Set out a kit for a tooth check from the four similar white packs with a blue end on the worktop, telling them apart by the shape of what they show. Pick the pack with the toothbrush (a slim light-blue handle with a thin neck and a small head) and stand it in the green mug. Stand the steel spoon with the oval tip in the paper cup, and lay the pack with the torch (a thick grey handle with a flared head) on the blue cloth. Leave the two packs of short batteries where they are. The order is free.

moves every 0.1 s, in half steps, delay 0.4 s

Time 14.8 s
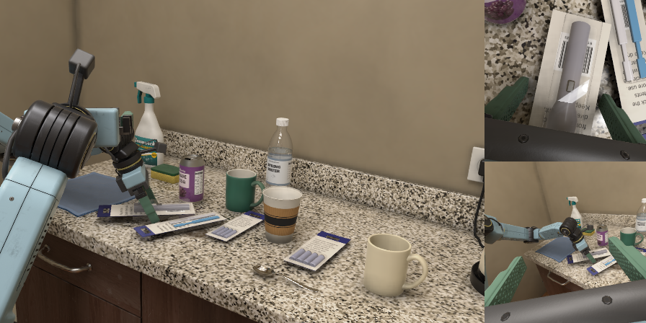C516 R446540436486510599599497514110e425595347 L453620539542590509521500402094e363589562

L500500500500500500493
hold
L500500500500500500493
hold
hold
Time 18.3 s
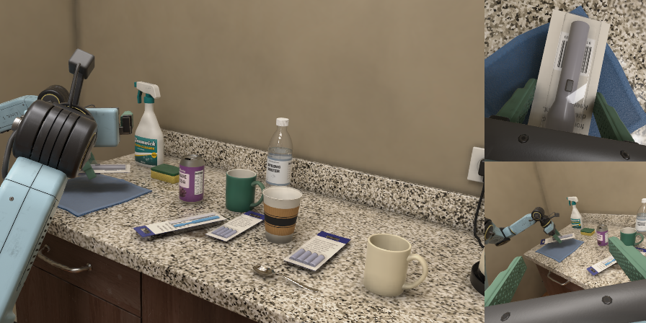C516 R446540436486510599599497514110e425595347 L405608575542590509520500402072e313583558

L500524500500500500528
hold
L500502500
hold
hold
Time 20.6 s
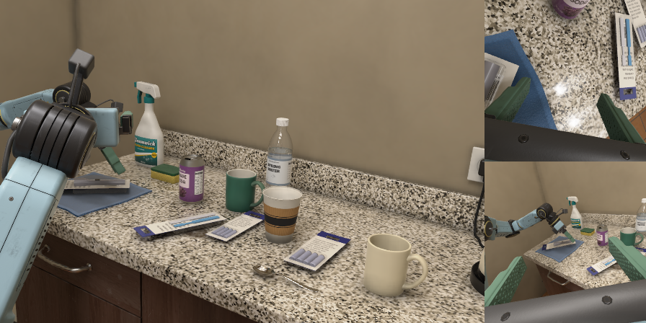C516 R446540436486510599599497514110e425595347 L428599554554584495532474409089e331574570

L558510447503490509497
L565512438507490513500
L568516435512488516495
L566518435517488520496e637524442
L561518437519488520500e624488452
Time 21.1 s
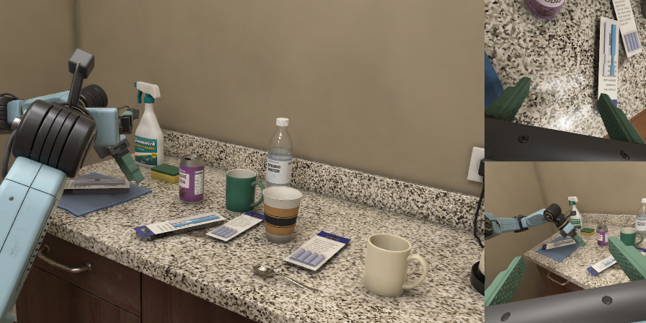C516 R446540436486510599599497514110e425595347 L442600542551586498541473413089e348574572

L549516450518488516500e599468464
L533512466513492512500e568468475
L519508481506496508500e538480485
hold
L501500498500500500500
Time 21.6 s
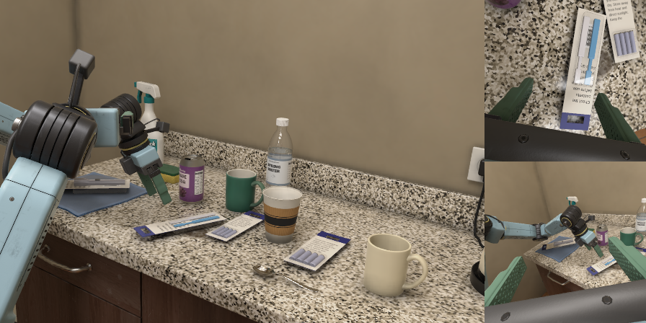C516 R446541436486510599599497514110e425595347 L458604526538592511552488415082e384584558

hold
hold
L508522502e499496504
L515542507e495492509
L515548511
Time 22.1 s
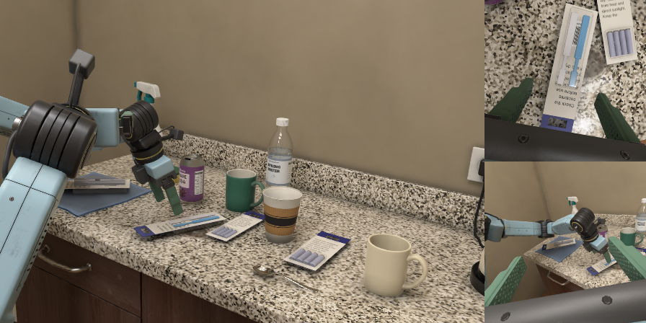C516 R446540436486510599599497514110e425595347 L465606519530593520557500418082e394579554

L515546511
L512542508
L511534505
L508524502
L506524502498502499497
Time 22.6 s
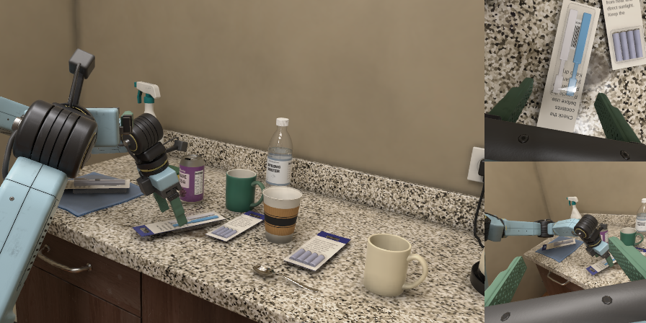C516 R446540436486510599599497514110e425595347 L467613520530593520557500418082e393578554

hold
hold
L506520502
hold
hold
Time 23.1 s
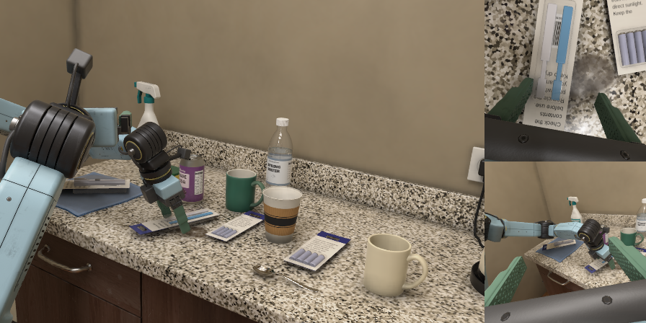C516 R445540436486510599599497514110e425595347 L469618522529593523558502418081e394580553

L503498499
L499474496
L491442495
L482422497499498497500
L474440502498492499500e499468518
L470470510498490499500e490466524
L474500511500492500500
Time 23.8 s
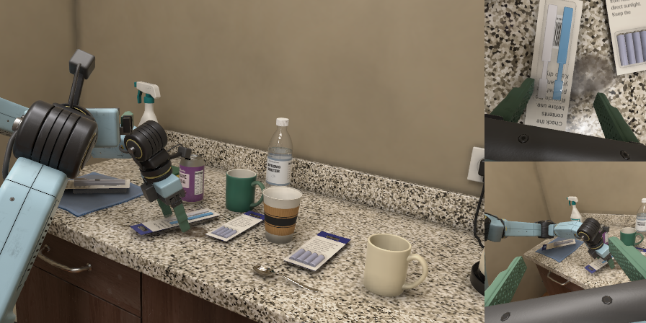C516 R446541436486510599599497514110e425595347 L469617522529593522557501418080e394579554

L484516505500494500500
L493516502
hold
hold
hold
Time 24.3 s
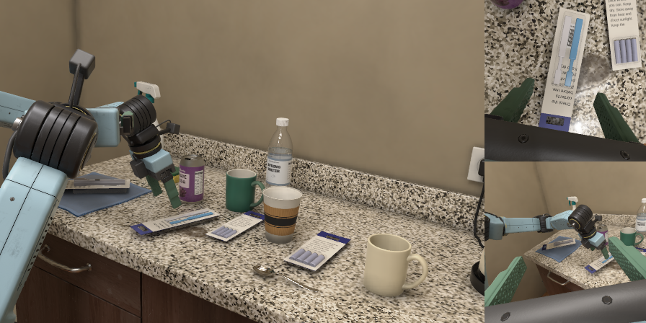C516 R446540436486510599599497514110e425595347 L462604523529593522562499421080e392572558

L509520505
L515540511
L517550514
L517548512
L514542509
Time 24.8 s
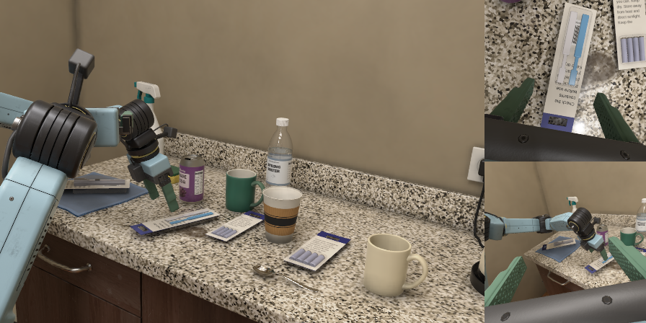C516 R446540436486510599599497514110e425595347 L461606523529593522563499422080e391573559

L510532507
L505520506
hold
L500500500
hold
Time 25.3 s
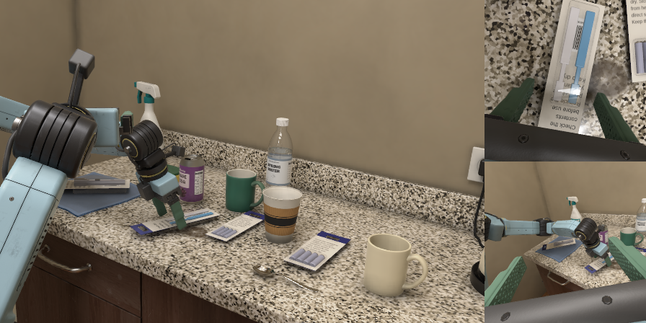C516 R446540436486510599599497514110e425595347 L466618526529593522563499422080e390577557

L500500500500500500493
L500500500
L500500500500500500493
hold
L500500500500500500493
hold
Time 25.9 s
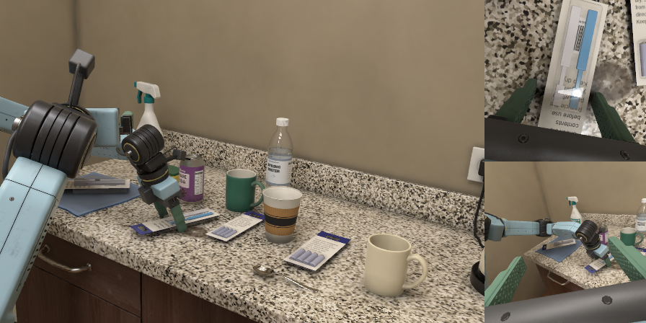C516 R446540436486510599599497514110e425595347 L466620526529593522563499422073e390578557

L500500500500500500493
hold
L500500500500500500493
hold
L500494500500500500493
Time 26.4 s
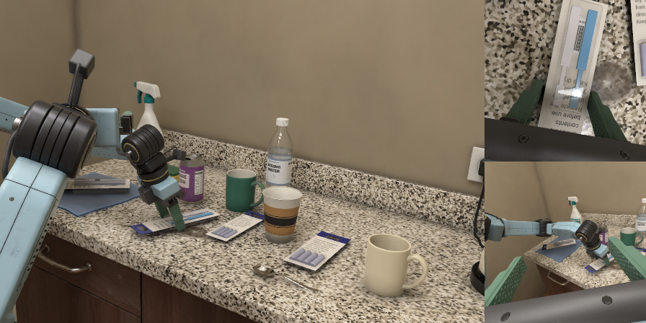C516 R446540436486510599599497514110e425595347 L466620526529593522563499422055e390578557

L499470497
L501442498502500501500
L511424505508508502500
L523420513513518506500
L533434523517526507500
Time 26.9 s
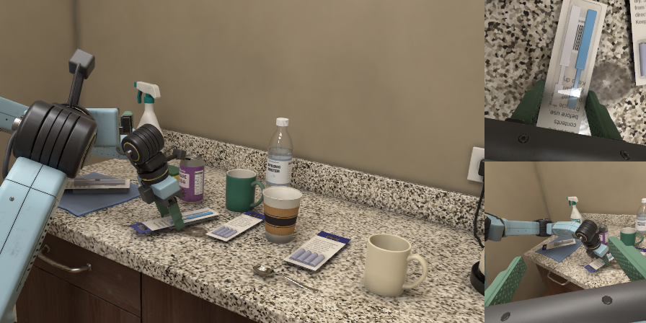C516 R446540436486510599599497514110e425595347 L466620526529593522563499422053e390578557

L538450526520530508500
L539458529522530509500
L540460527522530511500
L538462526520530510500
L536464526520530510500
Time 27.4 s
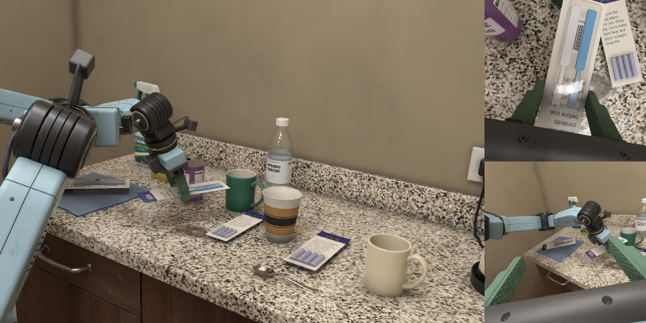C516 R446540436486510599599497514110e425595347 L471601530528592528550510414052e396569557

L534466525522528511500
L532466525523528513500
L531466522521528513500
L530468524521528515500
L528470523521528515500
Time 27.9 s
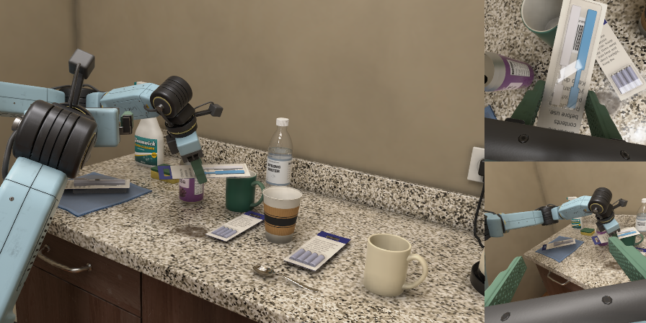C516 R446540436486510599599497514110e425595347 L481591537528588537523532408052e403560554

L528470523521528515500
L526472523520528517500
L525474522522528517500
L525474522522526517500
L523474520522526517500
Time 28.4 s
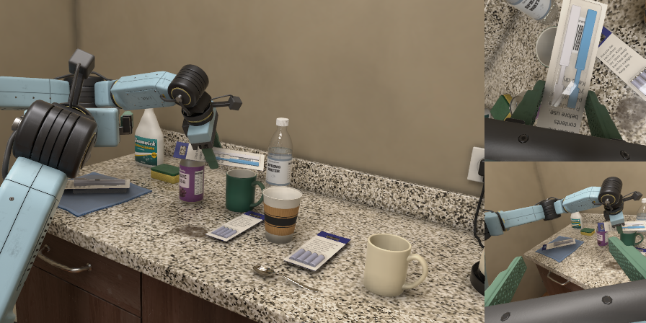C516 R446540436486510599599497514110e425595347 L490582543528584547494551414052e409552550

L521476519521526519500
L519478519521526521500
L519478520519524520500
L519480520519524520500
L517482520521524521500
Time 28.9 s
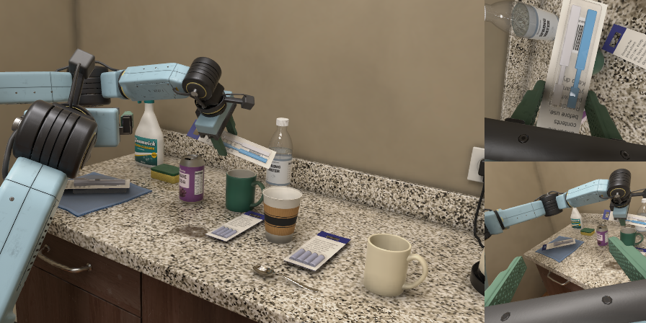C516 R446540436486510599599497514110e425595347 L496575549527578557464563431052e413545546

L516482517521524521500
L514484517520522523500
L512486516520522523500
L512486516520522523500
L511488518520520525500
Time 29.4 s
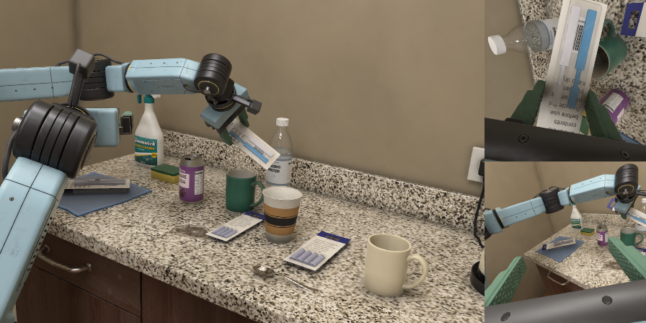C516 R446540436486510599599497514110e425595347 L501570554526572565438564455052e416540541

L510490516520520525500
L509490513520520525500
L506490514520520525500
L506492514521520527500
L504494514521518527500
